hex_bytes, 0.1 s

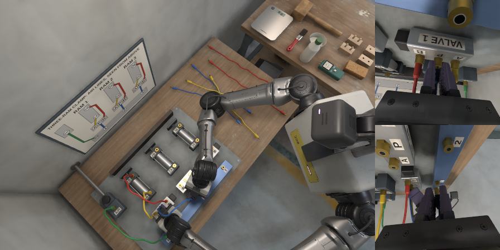R 26 1044 16, -26 82 -52, 89 0 -45, 12. L -109 1094 -45, -43 81 39, -67 0 -75, 12. Base. Camera 1170, 0 95 31, 100 0 0

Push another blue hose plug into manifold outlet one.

800800800800800800FFF81C7F7817800800800FFF800800800
